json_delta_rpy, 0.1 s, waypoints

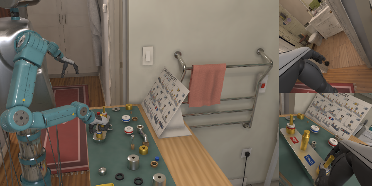R 288 -288 53, 6 30 -95, 98 -19 1, 13, tips 17 26 107, 18 63 108, 6 44 68. L 371 335 162, 0 0 -100, -98 -20 0, 96, tips 15 12 123, 21 -106 124, 4 -106 125. Base. Camera -210 -1383 780, 52 76 -39, 83 -55 2

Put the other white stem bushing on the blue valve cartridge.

{"right": {"position": {"x": -0.2, "y": -0.1, "z": 1.0}, "grip": 0.16, "thumb": {"thumb_x": -0.1, "thumb_y": -2.0, "thumb_z": 0.0}, "index": {"index_x": 0.0, "index_y": 2.3, "index_z": 0.1}, "middle": {"middle_x": 0.0, "middle_y": -0.1, "middle_z": -0.3}}, "left": {"position": {"x": 0.1, "y": 0.1, "z": 0.1}}, "base": {"forward": -0.2, "left": 0.0, "turn_left": 0.0}}
